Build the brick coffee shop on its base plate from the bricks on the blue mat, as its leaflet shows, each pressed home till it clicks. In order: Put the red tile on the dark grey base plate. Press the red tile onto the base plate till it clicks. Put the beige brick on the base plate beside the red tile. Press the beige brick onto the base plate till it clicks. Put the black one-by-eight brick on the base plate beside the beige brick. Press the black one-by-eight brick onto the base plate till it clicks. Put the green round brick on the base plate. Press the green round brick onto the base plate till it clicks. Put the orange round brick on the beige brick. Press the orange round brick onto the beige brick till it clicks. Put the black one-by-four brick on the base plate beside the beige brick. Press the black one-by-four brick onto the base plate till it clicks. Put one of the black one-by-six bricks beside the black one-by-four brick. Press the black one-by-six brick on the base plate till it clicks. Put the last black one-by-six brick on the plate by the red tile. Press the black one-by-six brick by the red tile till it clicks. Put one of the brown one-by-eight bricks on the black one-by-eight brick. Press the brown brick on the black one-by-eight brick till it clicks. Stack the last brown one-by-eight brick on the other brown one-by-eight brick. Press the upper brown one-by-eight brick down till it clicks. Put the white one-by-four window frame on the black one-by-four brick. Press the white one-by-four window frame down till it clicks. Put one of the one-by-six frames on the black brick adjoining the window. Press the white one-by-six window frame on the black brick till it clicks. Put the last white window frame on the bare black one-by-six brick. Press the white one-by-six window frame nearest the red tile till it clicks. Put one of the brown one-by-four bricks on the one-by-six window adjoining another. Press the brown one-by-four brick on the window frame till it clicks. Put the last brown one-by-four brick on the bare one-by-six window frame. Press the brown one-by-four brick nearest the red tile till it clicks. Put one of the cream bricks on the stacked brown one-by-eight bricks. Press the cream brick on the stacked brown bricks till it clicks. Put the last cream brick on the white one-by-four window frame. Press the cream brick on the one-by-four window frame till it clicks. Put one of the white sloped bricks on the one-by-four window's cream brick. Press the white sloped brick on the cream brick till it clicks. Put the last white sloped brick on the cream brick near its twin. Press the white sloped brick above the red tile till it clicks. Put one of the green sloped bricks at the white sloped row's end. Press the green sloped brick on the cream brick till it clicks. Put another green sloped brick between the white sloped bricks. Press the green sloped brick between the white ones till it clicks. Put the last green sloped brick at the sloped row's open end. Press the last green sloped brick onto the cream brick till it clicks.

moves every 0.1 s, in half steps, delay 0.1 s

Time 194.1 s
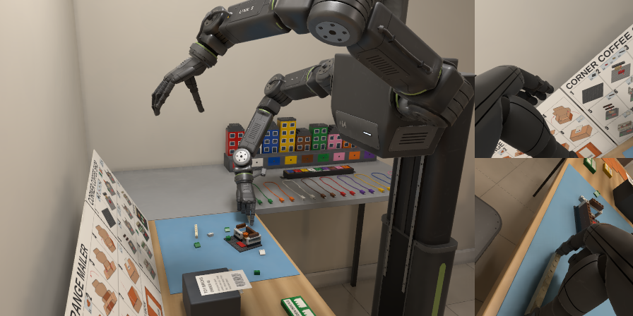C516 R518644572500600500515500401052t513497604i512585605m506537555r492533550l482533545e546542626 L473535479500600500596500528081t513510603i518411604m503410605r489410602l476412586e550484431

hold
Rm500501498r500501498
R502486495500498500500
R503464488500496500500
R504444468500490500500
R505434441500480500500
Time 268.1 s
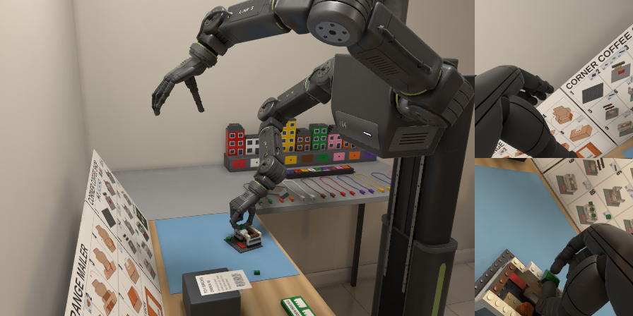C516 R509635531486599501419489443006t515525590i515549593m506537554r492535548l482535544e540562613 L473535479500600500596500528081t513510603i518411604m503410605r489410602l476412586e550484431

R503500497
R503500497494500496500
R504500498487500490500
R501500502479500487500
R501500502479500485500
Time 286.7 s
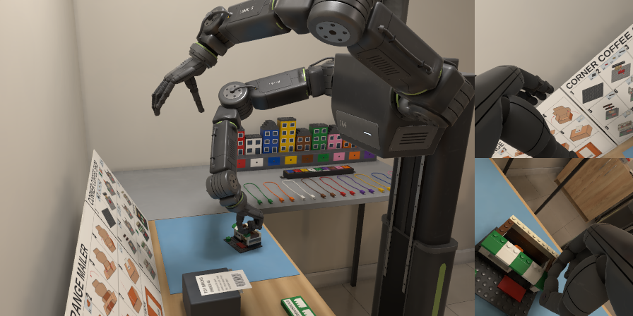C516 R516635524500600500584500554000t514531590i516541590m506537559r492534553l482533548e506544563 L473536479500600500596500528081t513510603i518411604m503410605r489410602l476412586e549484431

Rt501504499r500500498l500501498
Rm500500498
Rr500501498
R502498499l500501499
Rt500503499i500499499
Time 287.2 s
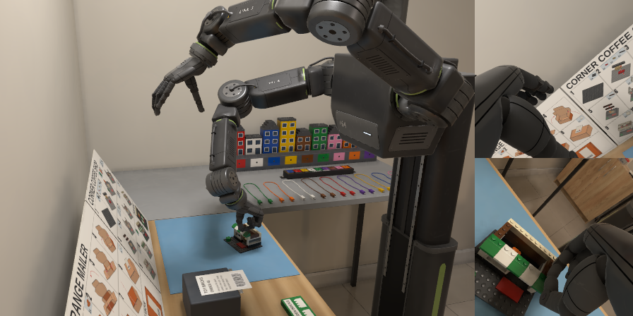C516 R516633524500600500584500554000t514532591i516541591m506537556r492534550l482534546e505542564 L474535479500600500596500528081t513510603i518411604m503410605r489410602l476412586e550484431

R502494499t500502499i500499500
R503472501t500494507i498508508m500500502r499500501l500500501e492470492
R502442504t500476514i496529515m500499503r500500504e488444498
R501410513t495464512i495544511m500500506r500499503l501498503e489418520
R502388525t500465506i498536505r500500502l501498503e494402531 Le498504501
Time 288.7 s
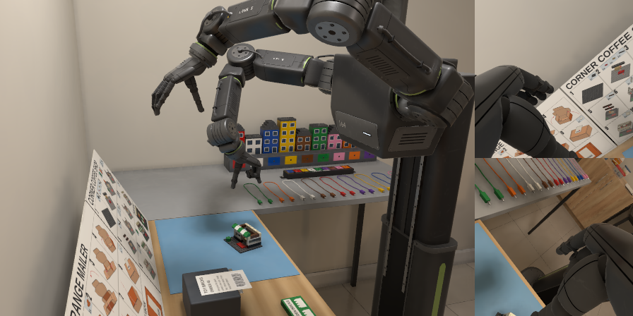C516 R514606551500600499584500554061t513489603i513587604m506537562r492534555l482533550e511516592 L473535479500600500596500528081t513510603i518411604m503410605r489410602l476412586e550484431

hold
hold
hold
hold
hold
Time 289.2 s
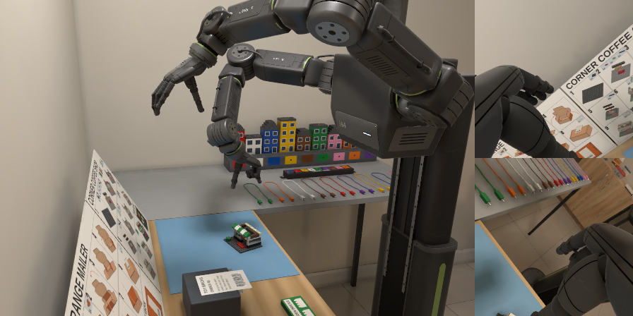C516 R514606551500600500584500554061t513489603i513588604m506537562r492534555l482533550e511516592 L473535479500600500596500528081t513510603i518411604m503410605r489410602l476412586e550484431

hold
hold
hold
hold
hold
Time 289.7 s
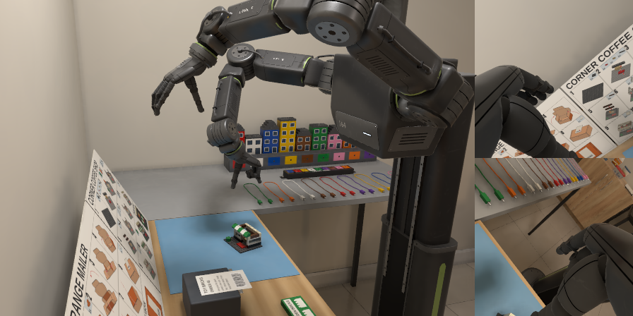C516 R514606551500600500584500554061t513489603i513588604m506537562r492534555l482533550e511516591 L473535479500600500596500528081t513510603i518411604m503410605r489410602l476412586e550484431

hold
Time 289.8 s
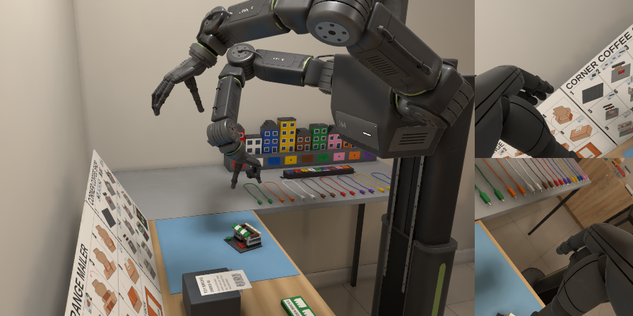C516 R514606551500600500584500554061t513489603i513588604m506537562r492534555l482533550e511516591 L473535479500600500596500528081t513510603i518411604m503410605r489410602l476412586e550484431

hold
hold
hold
hold
hold
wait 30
done
